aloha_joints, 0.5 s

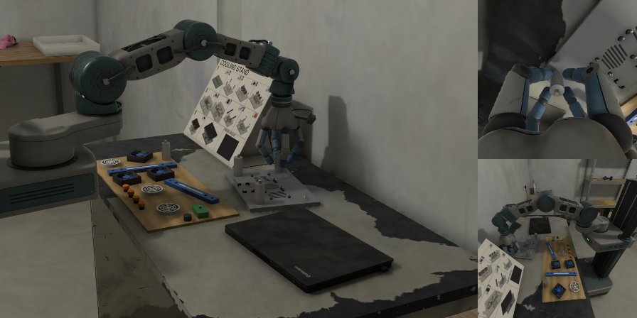R joints -17 20 67 50 0 63 -161, 742 21 56, -1 0 -100, -93 37 1, 34, tips 0 -27 157, 26 0 158, 0 26 157, -27 0 157. Torso joints 573. Base. Camera -310 -1392 641, 51 80 -32, 84 -54 1
[-0.299, 0.353, 1.163, 0.881, -0.004, 1.106, -2.814, 0.21, 0.000, -0.027, 0.157, 0.026, 0.000, 0.158, 0.000, 0.026, 0.157, -0.027, 0.000, 0.157, 0.573, 0.000, 0.000, 0.000]

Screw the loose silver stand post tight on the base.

[-0.306, 0.361, 1.167, 0.875, -0.004, 1.108, -2.909, 0.19, 0.000, -0.021, 0.157, 0.021, 0.000, 0.158, 0.000, 0.021, 0.157, -0.021, 0.000, 0.157, 0.573, 0.000, 0.000, 0.000]
